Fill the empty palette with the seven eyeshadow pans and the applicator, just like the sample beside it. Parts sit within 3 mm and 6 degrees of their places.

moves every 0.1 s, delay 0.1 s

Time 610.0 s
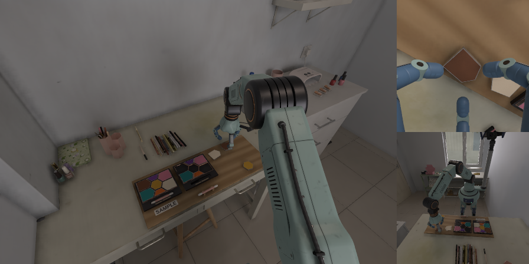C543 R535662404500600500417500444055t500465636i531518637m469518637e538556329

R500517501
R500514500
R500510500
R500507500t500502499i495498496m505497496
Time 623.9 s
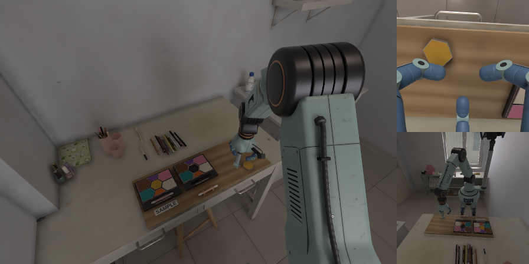C543 R549661374500600500400500507048t500468633i527516633m472516633e544536314

R515505501500510500500
R506502500500504500500
hold
R500500500
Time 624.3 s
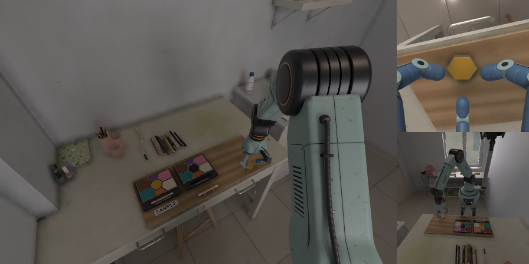C543 R555662374500600500402500522049t500467633i528516633m472516633e546537315

hold
R500502500
R500508500
R500515501500499500500
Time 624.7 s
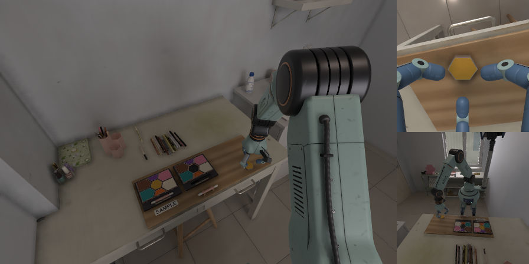C543 R555663374500600500402500522049t500467633i528516633m472516633e546537315

R500517501
R500514500
R499510499
R500507500t500505499i496497499m505498499
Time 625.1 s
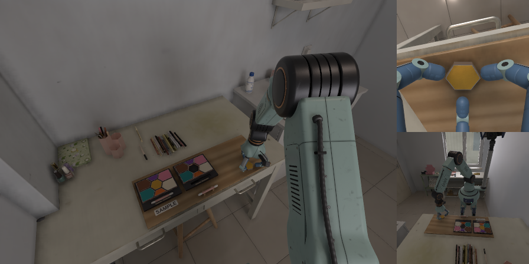C543 R555669374500600500402500521049t500467633i528516633m472516633e546540318

R500505500
R500503500i496498500m504498500
Rt500502500i496498500m504497500
Rt500507500i496498500m504497500
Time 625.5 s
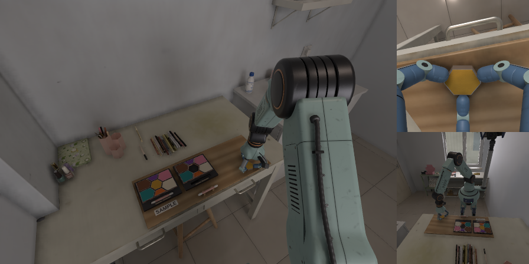C543 R555671374500600500402500521039t500472633i524514633m476514633e546542320

Rt500506500i496498500m504497500
Rt500500499i499500500m501500500
Rt500500499i496498498m504498498
R500497500t500501498i495497497m505497497
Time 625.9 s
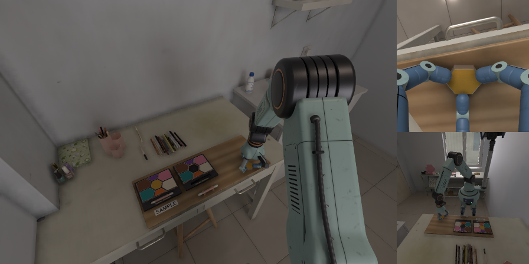C543 R555671374500600500402500521035t500475633i523513633m478513633e546541320

R499491500
R496486500
R489483499500499500500i496498498m504498498
R476482498500497500500
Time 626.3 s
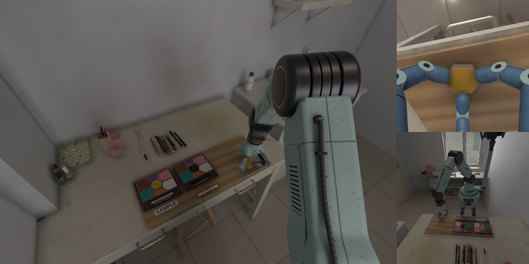C543 R553665374500600500402500520035t500474632i522512632m478512633e545538317

R464482498500496500500
R452485497500496500500
R446490496500495500500
R443496496500495500500
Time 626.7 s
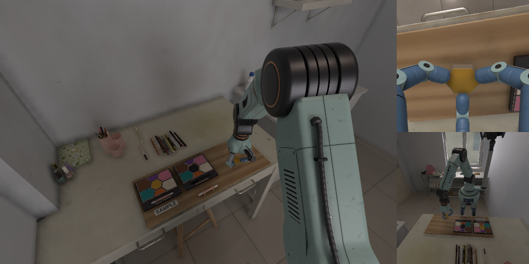C543 R534659373501600500401500514035t500474632i522512632m478512633e536534312

R443503497500495500500
R442507497500494501500
R445508496499495501500
R449507496500495501500
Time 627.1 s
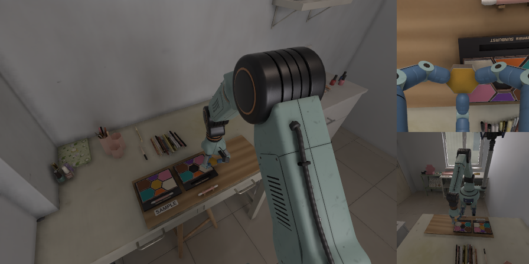C543 R512661371501600500400501507035t500474632i522512632m478512633e528536312

R458508496500496501500
R471507498
R485505499500499500500
R494502500
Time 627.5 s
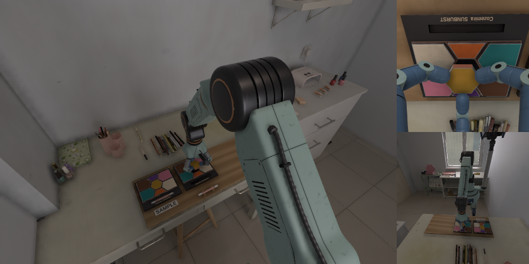C543 R496664370501600500400501502035t500474632i522512632m478512633e520541313

R498500500500499501500
R500500500
hold
hold
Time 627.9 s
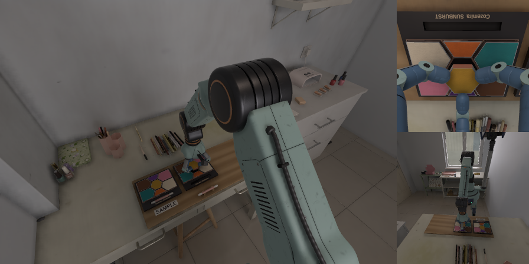C543 R495664370500600500400500501035t500474632i522512632m478512633e519541313

R500503500
R500505500t500503498i497497498m503497498
R500507500
R500507500
R500506500
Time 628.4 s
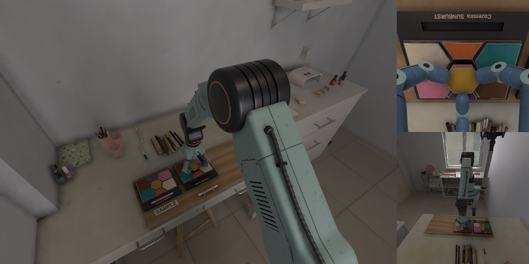C543 R495667370500600500400500501035t500474632i522512632m478512632e519542314

R500505500
R500503500
R500502500t500503499i498498499m502498499
Rt500501500i499499500m501499500
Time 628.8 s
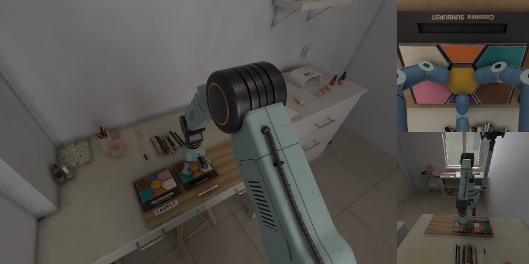C543 R495668370500600500400500501035t500474632i522512632m478512632e519543315

Rt500499500i501501500m499501500
Rt500496500i503502500m497502500
Rt500495500i504503500m496503500
Ri504502500m496503500
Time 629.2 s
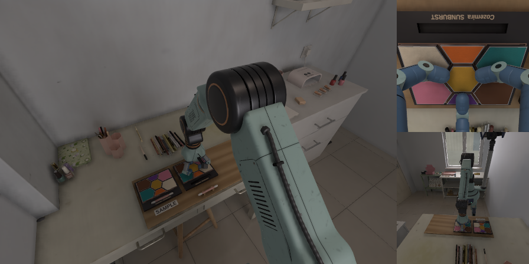C543 R495669370500600500400500501039t500472632i523513632m477513633e519543315

Ri503502500
hold
hold
hold
R500495500
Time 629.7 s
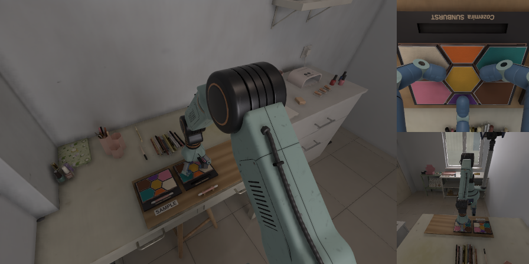C543 R495669370500600500400500501046t500469632i527515632m473515633e519543315

R500490500500501500500t500505500i495497500m504498500
R501485498501504500500t500510500i491495500
R502483495500509500500i496498500m504497500
R505482490500520500500t500504500i496498500m504497500
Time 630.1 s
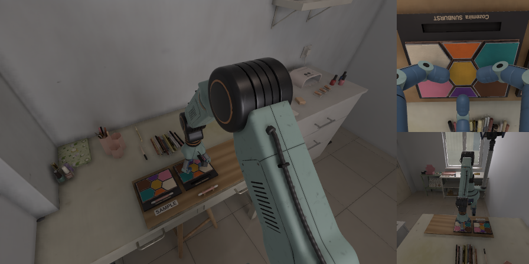C543 R495664369500600500400500506035t500476632i522512633m476514633e519541313

R508484486500530500500t500502500i497498500m504497500
R511490482500539500500t500498500i499499500m501500500
R512497479499545500500t500501499i496498498m503498498
R513500478499547500500t500499500i498499499m502499499
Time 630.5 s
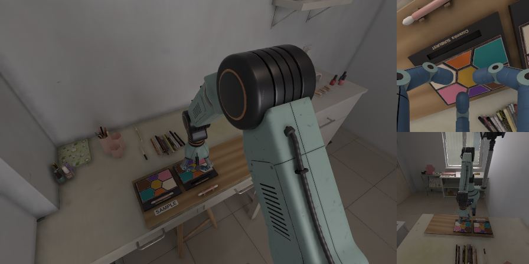C543 R500658362500600500419500559029t500477632i519511632m480511632e523533306

R513501478500548500500t500502499i496498498m505498498
R513500478500548500500t500500501i500500501m500500501
R513500477500549500500t500503499i497498499m503499499
R513501478500548501500t500501500i500500501m500500501
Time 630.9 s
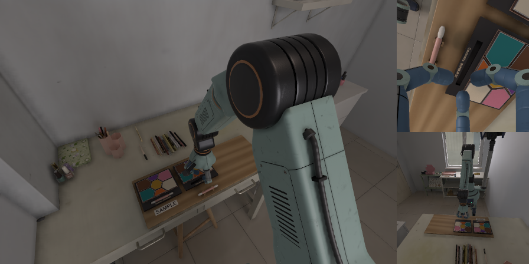C543 R506658352500600500479500598024t500479632i517510632m483510632e525528301

R513503479500547501500t500500501i502501501m499500501
R511505481499542500500t500499501
R509506484499535500500i502501501
R506507489500524500500
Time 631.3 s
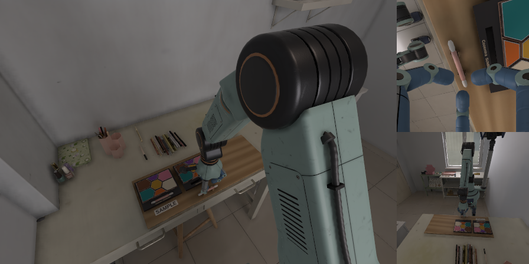C543 R510660343500600500540500592025t500479633i518510632m482510632e527526298

R504505493500514500500
R501503497500506500500
hold
hold
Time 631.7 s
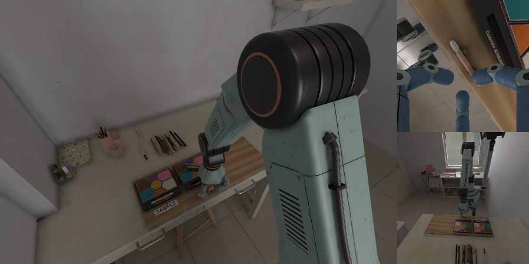C543 R511662342500600501552500585026t500479633i518510633m482510632e527526298

hold
R499508500499499500500
R498516501
R498517501
R499514500
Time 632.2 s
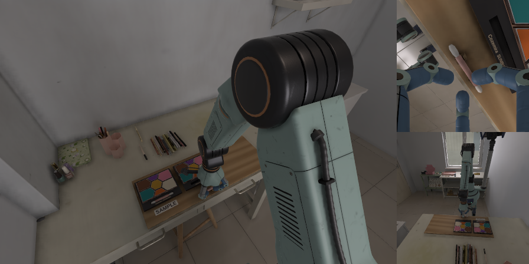C543 R511667342500600499551500586026t500479633i518510633m482510632e526529302

R500510500
R500507500t500505500i496498500m504498500
R500504500
R500503500t500505500i495497500m504498500
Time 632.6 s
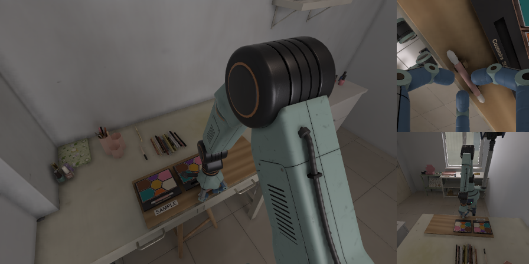C543 R511670342500600500551500586020t500482633i516509633m484509633e525531304

Rt500504500i495497500m504498500
Rt500504500i500500499m504498500
Rt500504500i501500500m504498500
Rt500504500m504498500
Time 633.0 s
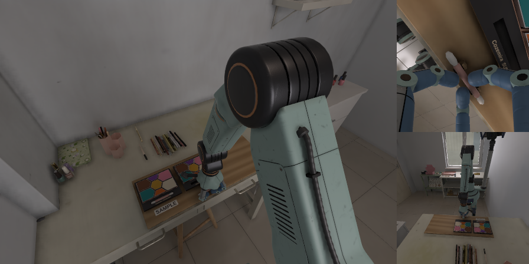C543 R511671342500600500551500586013t500487633i515508633m489507633e525531304

Rt500504500m504498500
Rt500505500m504497500
Rt500505500m504497500
Rt500505500m504497500
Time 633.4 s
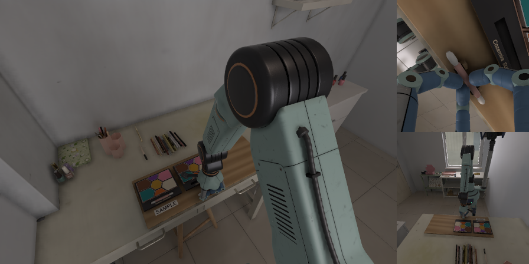C543 R511671342500600500551500586006t500492633i515508633m493504633e525531304

R500500500t500501499i497499499m502499498
R500496500t500501498i496498498m502499497
R500491501t500503498i495497498m504497497
R497485505t500503498
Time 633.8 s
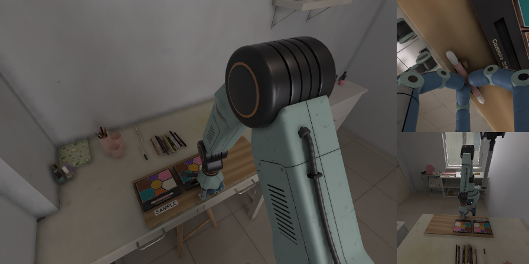C543 R511669342500600500551500586005t500493633i514508632m493504633e525531304

R493483512
R488489521
R485497527
R487502524
